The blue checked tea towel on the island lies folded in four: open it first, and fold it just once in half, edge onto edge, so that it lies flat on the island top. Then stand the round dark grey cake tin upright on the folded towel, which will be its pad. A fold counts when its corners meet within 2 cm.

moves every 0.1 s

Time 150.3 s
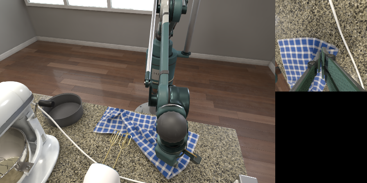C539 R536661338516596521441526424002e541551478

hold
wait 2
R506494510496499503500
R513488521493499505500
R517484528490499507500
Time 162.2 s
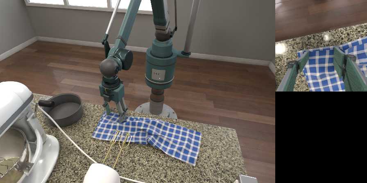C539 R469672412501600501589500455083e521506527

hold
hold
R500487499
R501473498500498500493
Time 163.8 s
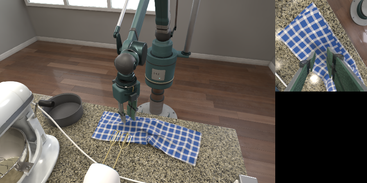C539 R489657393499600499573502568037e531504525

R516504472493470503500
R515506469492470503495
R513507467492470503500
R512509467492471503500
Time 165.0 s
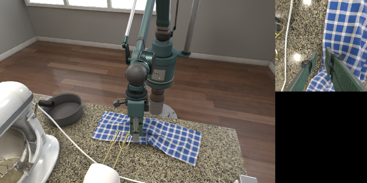C539 R499662369499598479504521598029e533509518

hold
hold
R500510504493500501488
R500519508487500501485
R501518508489500500500
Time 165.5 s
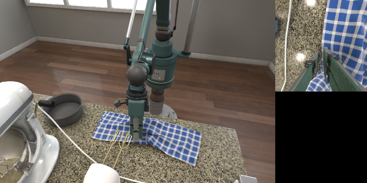C539 R499666371498595470504530595014e533507520

R500514505494500500500
R500512502497500500500
R499510500
R496505495501503500500
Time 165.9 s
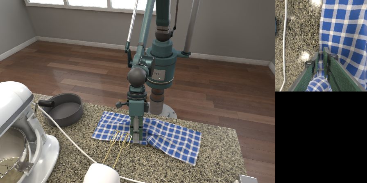C539 R499671372498593463504537593013e533507520

R493503492501506500500
R492503489500507500500
R491503488500507500500
R491503488500507500500
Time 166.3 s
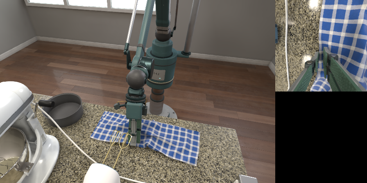C539 R496671368495593465513536592014e532509518

R491503489500507500500
R494503493
hold
hold
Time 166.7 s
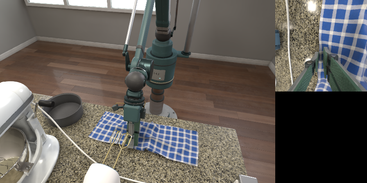C539 R493671366493594465519535592014e532511516

hold
hold
R502492507
R505482516500501500506
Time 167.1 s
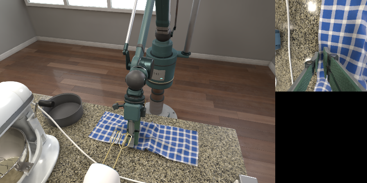C539 R494669368493594465519535592014e532510517

R510479519502508499500
R513484515506515496515
R517487513509521494500
R519489513510526493510
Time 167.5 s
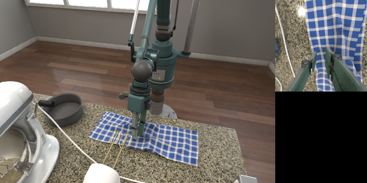C539 R500662375492597475544526586033e536505523

R521490512511528493500
R521490512512528492509
R522492511512528492500
R520494510511528492507
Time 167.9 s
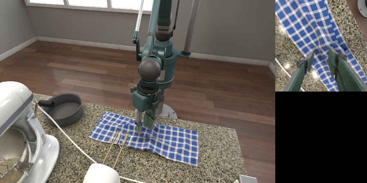C539 R509658380496600494578507562052e539506521

R516498508508528494500
R511502505504529497506
R510505502502530498500
R509506502501530499507
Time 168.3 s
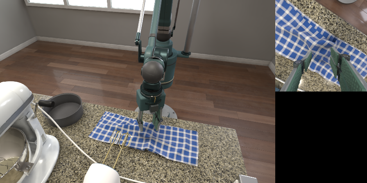C539 R514659382500600500598500522066e540507519

R508508501500530499500
R508508501500530499505
R507507501500526500500
R506506501500521500500
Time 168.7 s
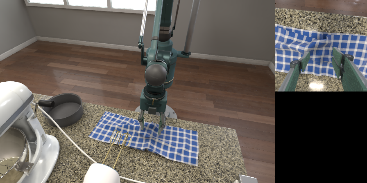C539 R518662382500600500598500479074e541508518

R502503501500512500500
R500501500
hold
hold
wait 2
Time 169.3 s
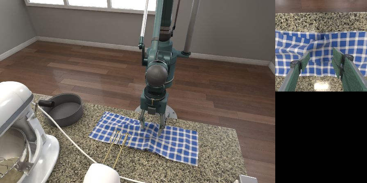C539 R518663382500600500596500473074e541508517

hold
hold
R499500500
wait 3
R501509497
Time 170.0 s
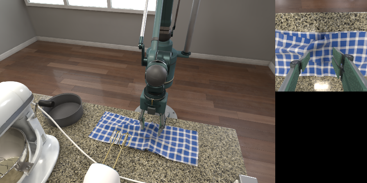C539 R518663382500600500596500473074e541508517

R502518494
R501519494
R500513498
R500510500
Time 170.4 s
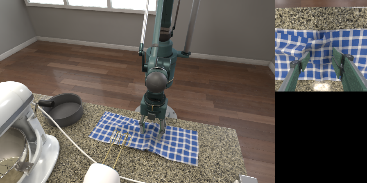C539 R518670381500600500596500473074e540512513

R500510500500500500505
R500507500
hold
hold
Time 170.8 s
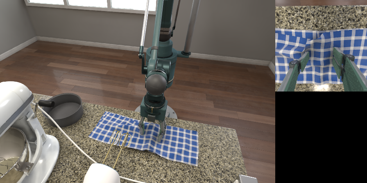C539 R518672381500600500596500473079e540512512

R500501500500500500506
R500502500
R500502500500500500505
hold
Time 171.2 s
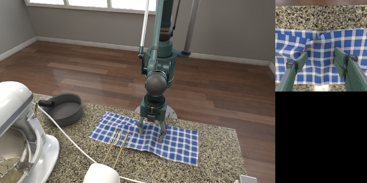C539 R518673381500600500596500473090e540513512

R500501500500500500505
R500502500
R500502500500500500505
hold
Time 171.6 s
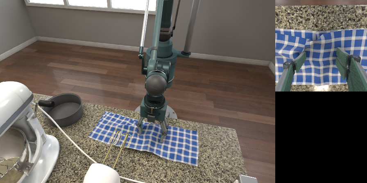C539 R518673381500600500596500473100e540513511

hold
hold
R500489500
R498476501500500500490
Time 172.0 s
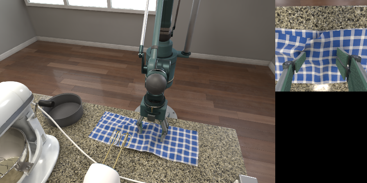C539 R518670381500600500596500473100e540512512

R489469507500501500492
R478471512500503500476
R465479520500505500500
R455488526500506500463
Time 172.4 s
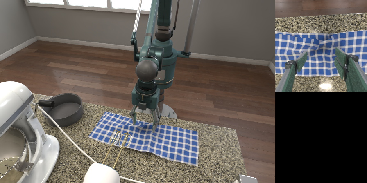C539 R507659387500600500595500468092e538506520

R449492529500506500500
R450492530500506500460
R450493529500506501473
R450494529501506501485
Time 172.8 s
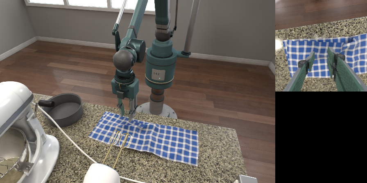C539 R485656400502600499591498459039e530502529

R453499526501505502500
R455507523501504502500
R460515521
R464520518
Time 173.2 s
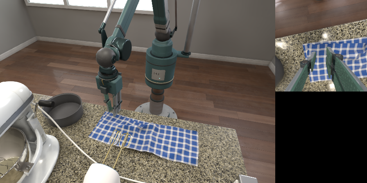C539 R466660410501600499589498455034e523502533

R471519514
R477515510
R488508506
hold
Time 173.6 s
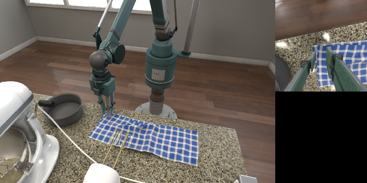C539 R458665414501600499589499455034e518504532

hold
hold
hold
hold
hold
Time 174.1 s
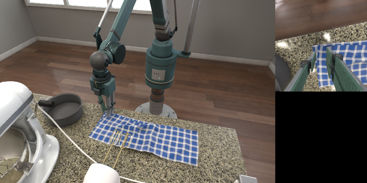C539 R458665414500600500589500455034e518504531

R501500499
hold
hold
hold
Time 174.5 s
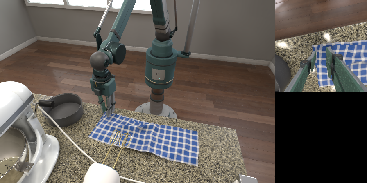C539 R458665414500600500589500455034e518504531

R500509504500504499500
R499517507499507498500
R499518504499505499500
R500513502500502500494
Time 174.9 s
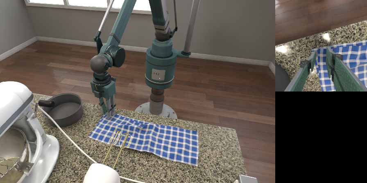C539 R458671416501600499586498449034e517505530

R501507499
R502502499500500499488
hold
hold
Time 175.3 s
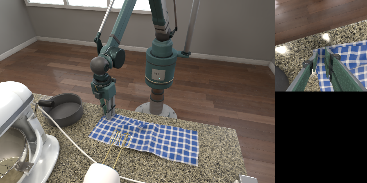C539 R459672415502600499586498449022e516506529

hold
R500502500501500501495
R501502500502500503500
R502501499504500507497
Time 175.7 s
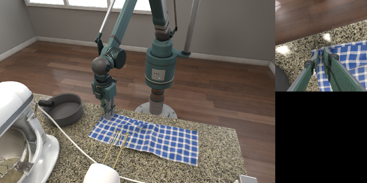C539 R459672415499600501586501449015e517506529

R505502498507500513500
R506502496509500517497
R504502497507500512500
R501502499503499505500
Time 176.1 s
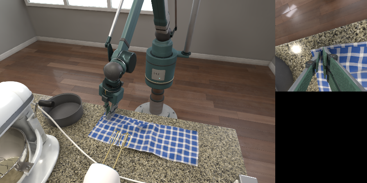C539 R460672414482598511584521450011e522507524

hold
hold
hold
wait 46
R503495500500497499510
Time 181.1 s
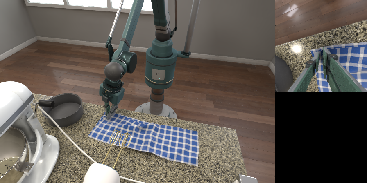C539 R461672414482598511584521451011e523507524

R506489501499493497540
R512489503498487495500
R517494504498481493540
R520496504497479491540
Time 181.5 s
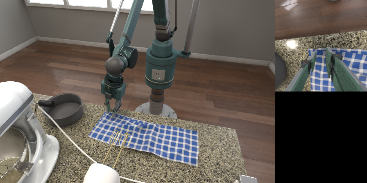C539 R466668415487599506593514467042e525503529

R519496504497479490540
R518496504498480491540
R515498503498483493528
R508499502499490495500
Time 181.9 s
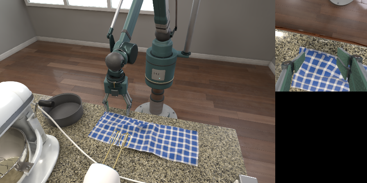C539 R473667417498600500600502496104e525500534

R503499501
hold
hold
hold
hold
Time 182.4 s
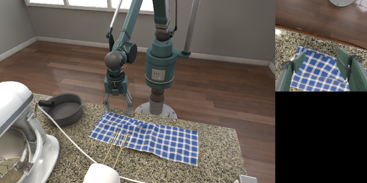C539 R474666417500600500600500499104e525500534

hold
R499500501
hold
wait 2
R500509499500503501520
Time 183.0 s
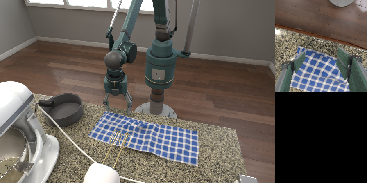C539 R474666417500600500600500499104e525500534

R501517499500505501500
R500517499500504501500
R500511500
R500509500
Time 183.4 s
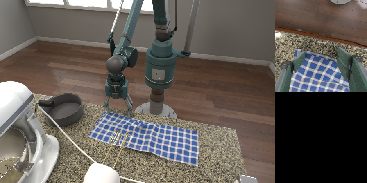C539 R474673417499600500600501494112e524503531

R500508500500500500515
R499505500
R498502500500500500503
R498503500
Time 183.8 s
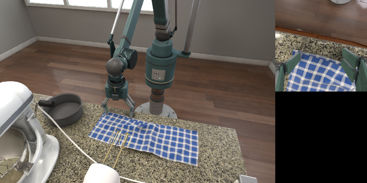C539 R474675417499600500600501494131e523503530

R498503501500501500503
hold
R498502500501501500503
R497503500
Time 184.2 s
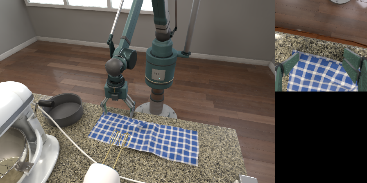C539 R473675417499600500600501492139e523504529

R497503500500501500503
hold
R498502501
R497503501501501500503
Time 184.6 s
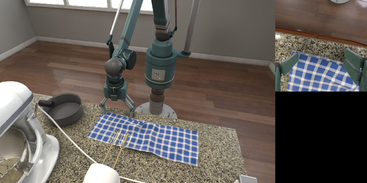C539 R472676418499600499600501492142e522504529

R497504501
hold
hold
hold
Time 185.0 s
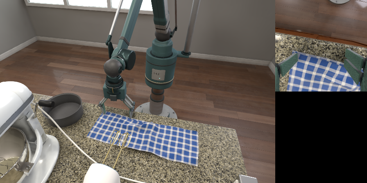C539 R472676418500600500600500491146e522504529

R495503500
R490503501
R487503501
R489502501500500501500
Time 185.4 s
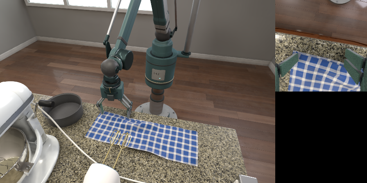C539 R468676418500600500600500491145e520505529

R493502501
hold
hold
hold
